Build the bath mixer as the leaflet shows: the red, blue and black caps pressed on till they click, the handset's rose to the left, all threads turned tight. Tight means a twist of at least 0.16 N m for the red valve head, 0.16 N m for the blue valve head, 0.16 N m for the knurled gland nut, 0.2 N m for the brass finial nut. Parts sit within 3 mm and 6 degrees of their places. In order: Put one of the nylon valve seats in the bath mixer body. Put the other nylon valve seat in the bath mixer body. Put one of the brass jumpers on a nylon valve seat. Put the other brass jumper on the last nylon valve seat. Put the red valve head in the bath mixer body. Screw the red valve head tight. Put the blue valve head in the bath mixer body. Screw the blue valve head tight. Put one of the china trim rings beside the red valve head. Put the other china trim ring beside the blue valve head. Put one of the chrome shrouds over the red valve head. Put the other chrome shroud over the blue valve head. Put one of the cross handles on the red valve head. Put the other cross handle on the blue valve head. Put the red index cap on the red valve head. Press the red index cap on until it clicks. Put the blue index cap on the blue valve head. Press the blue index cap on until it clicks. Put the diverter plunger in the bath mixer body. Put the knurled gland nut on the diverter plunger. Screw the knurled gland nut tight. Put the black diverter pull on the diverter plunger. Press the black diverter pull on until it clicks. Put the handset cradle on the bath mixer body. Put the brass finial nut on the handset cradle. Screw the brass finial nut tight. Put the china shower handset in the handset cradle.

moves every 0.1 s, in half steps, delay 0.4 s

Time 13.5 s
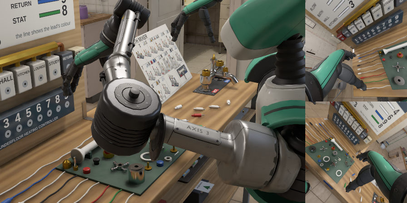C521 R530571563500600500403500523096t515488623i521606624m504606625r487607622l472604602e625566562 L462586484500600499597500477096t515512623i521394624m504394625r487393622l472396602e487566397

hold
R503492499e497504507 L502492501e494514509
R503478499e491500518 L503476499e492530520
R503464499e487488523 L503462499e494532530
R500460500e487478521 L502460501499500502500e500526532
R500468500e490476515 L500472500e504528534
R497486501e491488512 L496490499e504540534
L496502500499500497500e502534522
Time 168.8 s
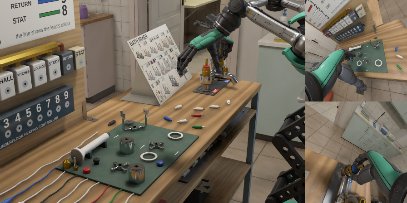C521 R581635736500600500564500577027t516527624i523570625m505568625r490543556l478541551e642565739 L535596557500600500600500498096t515512623i521394624m504394625r487393622l472396602e623579510

R500498500500394500500t500494500i500504500m500504500r500499502l500500502e570476530
R502498501500390500500i500503500m501504500r500498504
R502500501500390500500r500499503l501498505
R502500501498390499500r500499506l500499503e598510530
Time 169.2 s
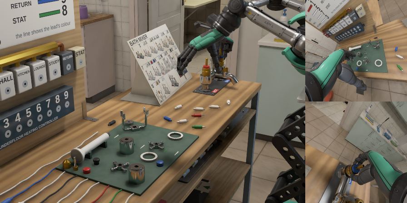C521 R580635737500600500532500595033t516524624i523573626m505571625r490543556l478541551e647562742 L534596557500600500600500498096t515512623i521394624m504394625r487393622l472396602e623579510

R501500498498390499500l501498503
R501500498498392499500r500499505l501499503e599538522
R502500501500398500500r500500502
R503500503497404501500r500500502
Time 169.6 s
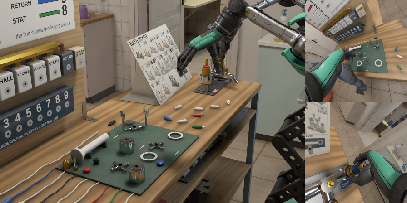C521 R580635737501600500461500592041t515519624i523576626m506575625r490541560l478540555e666561749 L535596557500600500600500498096t515512623i521394624m504394625r487393622l472396602e623579510

R501500503497412501500l500500501
R499500504497418501500l500500501
R499500504497422501500
R499500502498422499500
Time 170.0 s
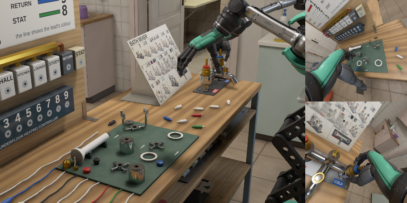C521 R581635736502600501407501538041t515519624i523576626m506575625r490540565l479539558e683568752 L535596557500600500600500498096t515512623i521394624m504394625r487393622l472396602e623579510

R499498502498420499500
R498498499496416500500
R500500500496406499500
R500500500498394499500e419512493
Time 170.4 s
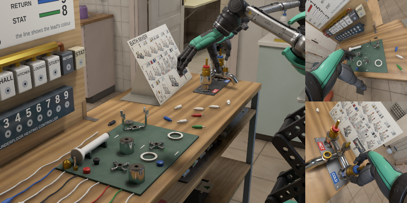C521 R581635737501600501403501478041t515519624i523576626m506575625r490540566l478539559e684571752 L535596557500600500600500498096t515512623i521394624m504394625r487393622l472396602e623579510

R498500499498390499500
R498498499498390499500e393504477
R499500497499390497500
R500498500499390497500
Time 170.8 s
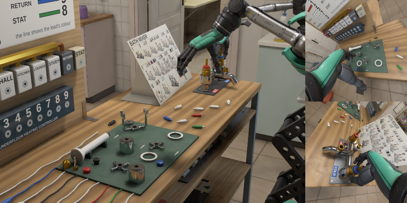C521 R581635737501600501437501422041t515519624i523576626m506575625r490540566l478539559e672574752 L535596557500600500600500498096t515512623i521394624m504394625r487393622l472396602e623579510

R500500500501390496500e405502453
R500500500501400496500
R500498500501438496500
hold
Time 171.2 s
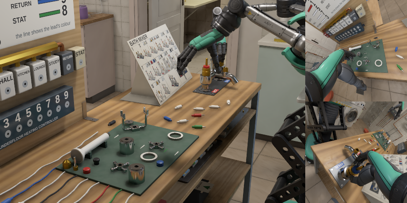C521 R580634737499600500524500403041t515519624i523576626m506575625r490540566l478539559e651576746 L534596557500600500600500498096t515512623i521394624m504394625r487393622l472396602e623579510

hold
hold
hold
Rt500503500i501496500m500497500
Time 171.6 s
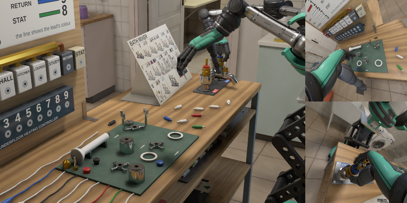C521 R580635736500600500566499425041t515519624i523576626m506575625r490540566l478539559e640576740 L534596557500600500600500498096t515512623i521394624m504394625r487393622l472396602e623579510

Rt500508500i501491500m500492500
R502498501501502503500t500502500i500499500m500499500
Rt500506499i499498499m500498499r500500499l500500499
R503498499500504500500t500511498i499497499m500497499r500500497l501500497
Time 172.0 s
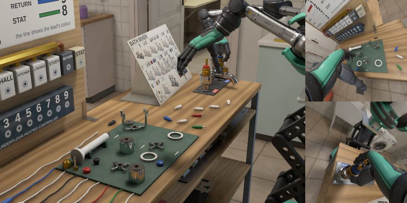C521 R580635737501600500566500425040t516519624i523575626m506574625r490540566l478539559e640576740 L534596557500600500600500498096t515512623i521394624m504394625r487393622l472396602e623579510

R503500499500514500500t501514497i499494499m500495499
R503500499500550500500i500496499r500500497l501501497e535498520
R503500497499588502500t502514497i500495499m500496499r500500497
R503500497499608502500l501501498e588498544
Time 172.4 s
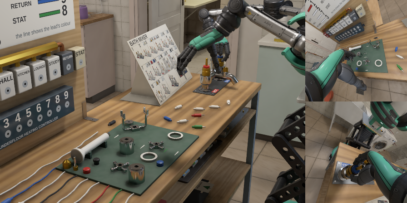C521 R580634737500600501565501424032t515523624i523570625m506571624r490540566l478539559e641576740 L534596558500600500600500498096t515512623i521394624m504394625r487393622l472396602e623579510

R504500500499612502500r500500497l500500498
R503500499499612502500t504514497l500500498e605492533
R503500497499610502500i499495499r500501497l500500498
R503500497499610502500l500501498
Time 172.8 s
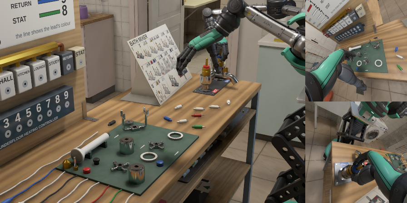C521 R580635737500600501525501403028t514524624i524568625m506567624r490540562l479540555e653575747 L534596558500600500600500498096t515512623i521394624m504394625r487393622l472396602e623579510

R503500497499610504500r500501498e591488508
R503500497499600504500
R503500497499586502500
R501500496499580502500m500495499r500501499l500501499
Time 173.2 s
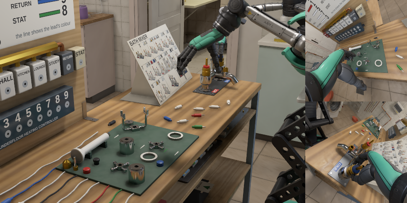C521 R580635737501600502438502421028t513525624i523568625m506567624r490541558l479540552e674574752 L534596558500600500600500498096t515512623i521394624m504394625r487393622l472396602e623579510

R501500496499580502500
R502500494501578503500e506502500
R500500496502582501500t505512497i499493498r499501499 Le500500500
R500498496499590502500e470498501 Le503496499
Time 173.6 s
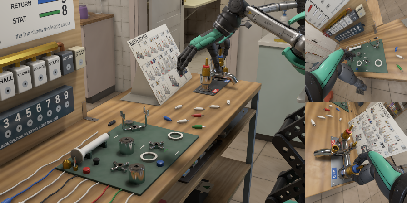C521 R581635737501600500403501477027t513526624i523569625m506568624r490542557l478541551e685571752 L534596558500600500600500498096t515512623i521394624m504394625r487393622l472396602e623579510

R500498496501596503500
R497498497502602501500
R497496497502608501500e403480489
R497496497502612501500
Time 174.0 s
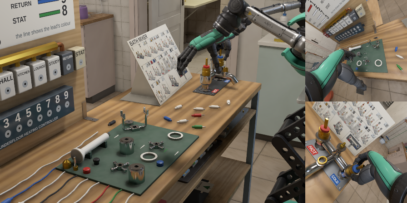C521 R581635737501600500404501530027t514526624i523569625m506568625r490543556l478542551e684570752 L535596558500600500600500498096t515512623i521394624m504394625r487393622l472396602e623579510

R496496499502612501500
R496496499502612501500e399496466
R496496499502610501500 Le503494499
R498498499502610501500e416490458
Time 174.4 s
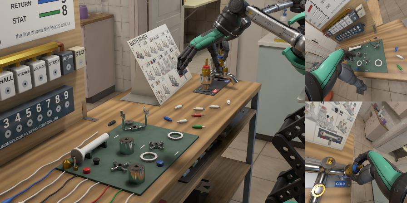C521 R581635737500600500461500592027t515526624i523569625m506568625r489543556l478542550e666568750 L535596558500600500600500498096t515512623i521394624m504394625r487393622l472396602e623580510

R498500499500600500500e428468454
R497496501500562500500
hold
R500498500502504501500
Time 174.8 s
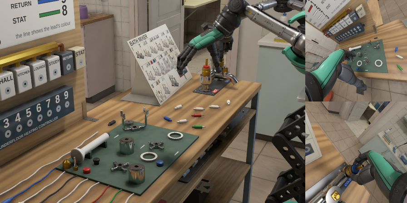C521 R581635737499600500531500595027t515526624i523569625m506567625r489543556l478542550e647568743 L535596557500600500600500498096t515512623i521394624m504394625r487393622l472396602e623579510

hold
hold
R499498502t501508498i499495499m500496498
R499498502500498500500t500502500i500499500m500499500
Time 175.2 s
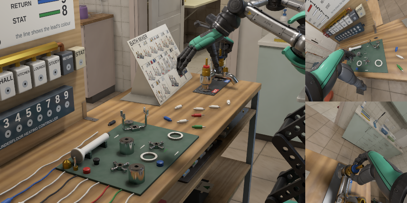C521 R581635736499600500564500577027t515526624i523569625m506568625r489543556l478542550e642564739 L534596557500600500600500498096t515512623i521394624m504394625r487393622l472396602e624578510

R499498502500496500500t500499500i500501500m500501500
R500500500500486500500i500501500m500502500
R500500500500450500500t501499500i500502500m500502500
R499500502501412498500t501498500i500503500m500503500e549478522
R502500501499394497500t500496500i500504500m500504500
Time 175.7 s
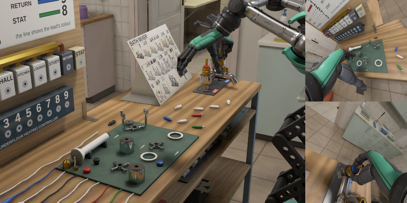C521 R581635737499600501563500578029t515525624i523569625m506568625r489543556l478542550e642564739 L535596557500600500600500498096t515512623i521394624m504394625r487393622l472396602e624578510

R503500499499390497500i500502500r500500501
R502498501500390500500t500497500i500501500m500503500r500499502l500499501e594496533
R502500501500390500500t500498500r500498506l501498505
R501500498498390499500i500501500r500499504l501499504
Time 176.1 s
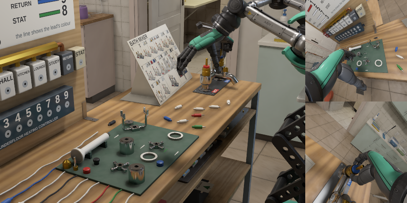C521 R581635737500600500512500599036t516522624i523573625m506572625r489543556l478542550e651561744 L534596557500600500600500498096t515512623i521394624m504394625r487393622l472396602e623579510

R501500498498392499500l501499506
R502500501500398500500r500500502
R501500503498406499500l500499504
R501500503497414501500r500500502l500500502
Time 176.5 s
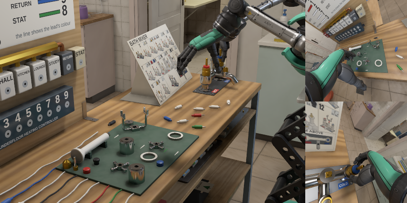C521 R581635736501600500435500576040t515519624i523574625m506575625r490541561l478540554e672563750 L535596557500600500600500498096t515512623i521394624m504394625r487393622l472396602e623579510

R499500502497420501500r500500502
R499500502498424499500r500500502
R499500502498424499500
R499500502498422499500r500500501
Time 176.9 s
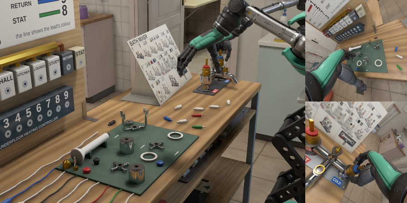C521 R581635736501600501401501515041t515519624i523575625m506575625r490541563l478539559e685568752 L535596557500600500600500498096t515512623i521394624m504394625r487393622l472396602e623579510

R499500502496416499500r500499501
R498500499496406499500
R498500499498396499500
R499500497498390499500e408510487
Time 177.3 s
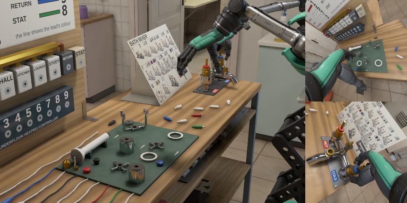C521 R581635737500600502409501458041t515519624i523575625m506575625r490541565l478539559e683571752 L535596557500600500600500498096t515512623i521394624m504394625r487393622l472396602e623579510

R501500498499390497500
R501498498499390497500e392504470
R501500498500390496500
R498498499501390496500
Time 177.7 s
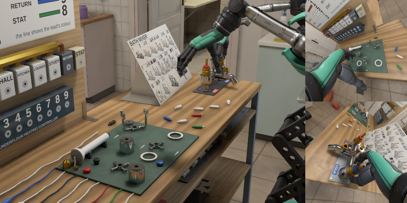C521 R581635737499600501462501408041t515519624i523575625m506575625r490540566l478539559e668574751 L535596558500600500600500498096t515512623i521394624m504394625r487393622l472396602e623579510

R498498499501396496500e419498455
R500498500501434496500
hold
hold
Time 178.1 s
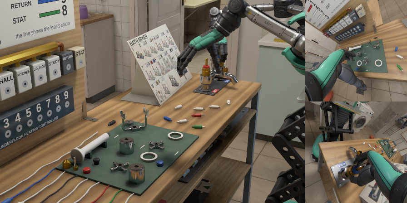C521 R581635737498600500541501409041t515519624i523575625m506575625r490540566l478539559e647576744 L534596557500600500600500498096t515512623i521394624m504394625r487393622l472396602e623579510

hold
Rt500502500i500498500m500498500
Rt500508500i500493500m500492500
R500500500t500501500i500498500m500498500
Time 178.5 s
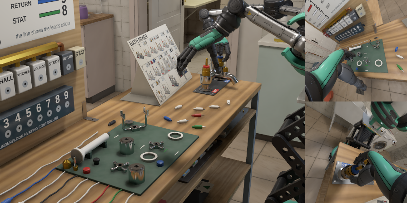C521 R581635737499600500566501425041t515519624i523575625m506575625r490540566l478539559e641575740 L534596557500600500600500498096t515512623i521394624m504394625r487393622l472396602e623579510

R502502501498502499500t500504500m500499500r500500499l501500499
R503502499498504499500t500509499i500499500m500499499r500500497l501500497
R502500501500514500500t500513497i500496499m500496498
R501500498500550500500r500500497l501500497
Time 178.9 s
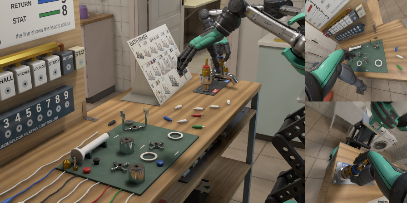C521 R581635737500600501566501424034t516522624i523571625m506570625r490540566l478539559e641575740 L534596557500600500600500498096t515512623i521394624m504394625r487393622l472396602e623579510

R501500496500588500500t501514497i500495499m500495499r500500497l501500498e561498535
R503500497502606501500l500500498
R505500498501610503500r500501497l500500498
R503500499499612502500t503513497l500500498e609494535
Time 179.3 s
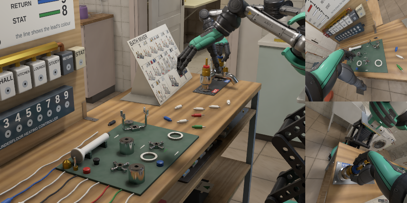C521 R580635737500600500552500414029t514524624i524569624m506569624r490540562l479539556e644576742 L534596558500600500600500498096t515512623i521394624m504394625r487393622l472396602e623579510

R503500499499612502500t504513497r500501497l500501498
R503500499499612502500t505513497l500501498e601488517
R503500499499610502500t504514497i499495499m500494499r500501498
R503498499501598503500
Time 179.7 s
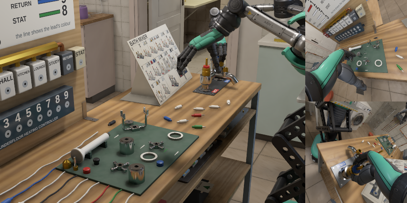C521 R581635737500600501485501401028t513525624i524568624m506568624r490540559l479540554e663575750 L535596558500600500600500498096t515512623i521394624m504394625r487393622l472396602e623579510

R503500499501586503500t503513497r500501499l500501499e549482500
R501500498501582503500
R501500496499580502500e522492500
R501500496499578502500e510514502 Le500500500
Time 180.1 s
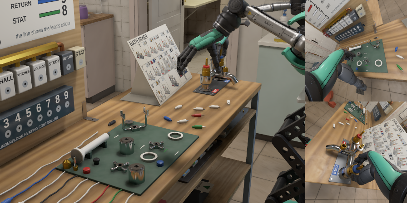C521 R581635737501600501414502449028t514526624i524569625m506569625r490541557l478541552e681572752 L535596557500600500600500498096t515512623i521394624m504394625r487393622l472396602e623579510

R501498498502582501500
R501498498502590501500
R499498497501596503500
R499498497501604503500
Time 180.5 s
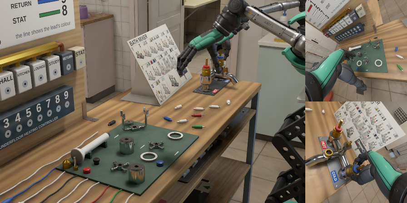C521 R581635737501600500400501498028t515526624i524569625m506569625r490542556l478541551e686571752 L534596557500600500600500498096t515512623i521394624m504394625r487393622l472396602e623579510

R498498499502610501500
R498498499502612501500t502511498i499493499m500492497r500501499
R498496499503612499500e395490473
R500496500503610499500 Le500500500
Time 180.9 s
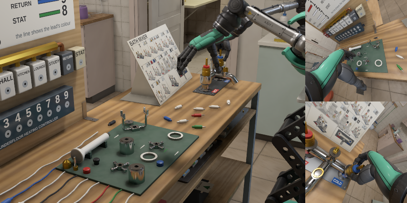C521 R581635737500600499421501561028t515526624i524569625m506569625r490542556l478541551e677571752 L535596557500600500600500498096t515512623i521394624m504394625r487393622l472396602e623579510

R501498498503610499500e407498463
R501498498503612499500t502513497i499495499e418484458
R501498498503600499500e432464455
R500496500502560501500
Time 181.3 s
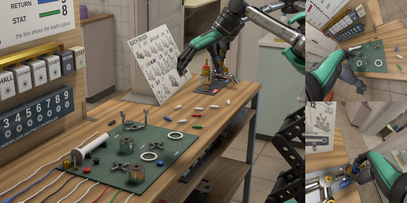C521 R581635737500600499491501600028t516525624i524568625m506569625r490543556l478542551e656570747 L534596557500600500600500498096t515512623i521394624m504394625r487393622l472396602e624578510

Re486486488
R502496501500502500500
hold
Rt500509498i499496499m500496499
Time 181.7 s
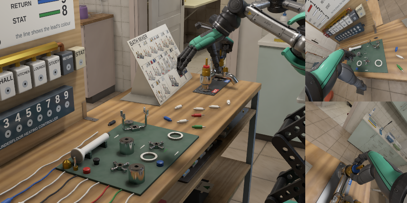C521 R581635737500600500563500578028t516526624i524569625m507568625r490543555l478542551e642566740 L534596557500600500600500498096t515512623i521394624m504394625r487393622l472396602e623580510

R500498500t500503500i500499500m500499500
R502498501500498500500t500499500i500501500m500501500
R502500501500494500500t500499500i500502500m500501500
R500500500500482500500t500498500i500502500m500502500
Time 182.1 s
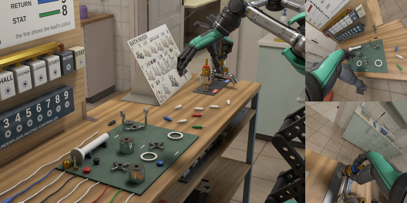C521 R581635737500600500564500577029t516525625i524569625m507569625r490543555l478542551e642565739 L534596557500600500600500498096t515512623i521394624m504394625r487393622l472396602e623579510

R500500500500446500500t500498500i500503500m500503500
R502500501500410500500t500495500i500505500m500505500r500499502l500499501
R503500499498394499500t499496500r500499504l500499504e573484533
R503500499499390497500r500498507l500499503
R500498500500390500500l501499505e593492531
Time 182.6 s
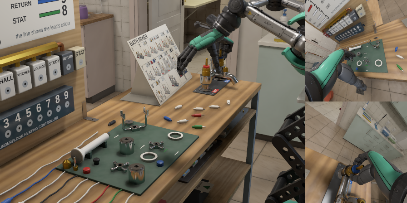C521 R581635737500600500554500584033t516523625i524571626m507570625r490543555l478542551e645564741 L534596557500600500600500498096t515512623i521394624m504394625r487393622l472396602e623579510

R500500500500390500500r500500502l501500503 Le500502500
R500500500498390499500r500500502l500500503
R500498500498392499500r500500502l500500502e599540522
R504502500497400501500
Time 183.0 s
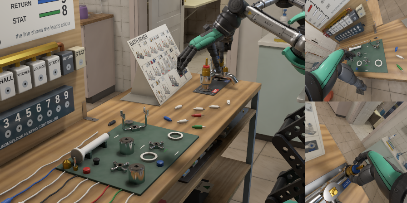C521 R581635737501600500469500595042t515519625i524576626m507575625r490540562l478540555e662561748 L535596557500600500600500498096t515512623i521394624m504394625r487393622l472396602e623579510

R504500501497406501500r500500502
R501502503497412501500l501500501
R497500503497418501500
R497500501498422499500l500499501
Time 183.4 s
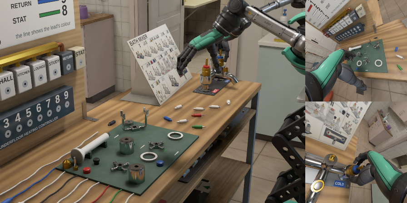C521 R581635736502600501415501552042t515518625i524576626m507575625r490541564l478540558e681567752 L535596557500600500600500498096t515512623i521394624m504394625r487393622l472396602e623578510

R499500502498422499500
R499498502496420500500
R500498500496414500500
R498500499498404499500
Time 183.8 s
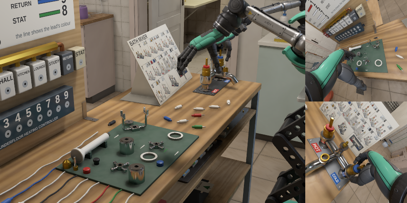C521 R581636737501600501401502484042t515518625i524576626m507575625r490540566l479539559e685570752 L534596557500600500600500498096t515512623i521394624m504394625r487393622l472396602e623578510

R498500499498394499500
R498500499496390499500e403508485
R498500499496390499500
R498498499499390497500
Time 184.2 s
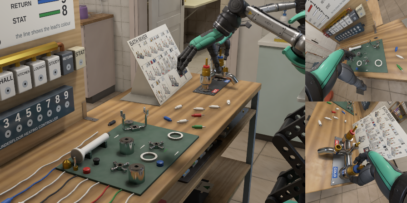C521 R581635737501600501425501434042t515518625i524576626m507575625r490540566l478539560e677574752 L535596557500600500600500498096t515512623i521394624m504394625r487393622l472396602e623578510

R501496498501390498500e395502460
R501498498501390498500
R500498500501402498500
R500498500501444496500
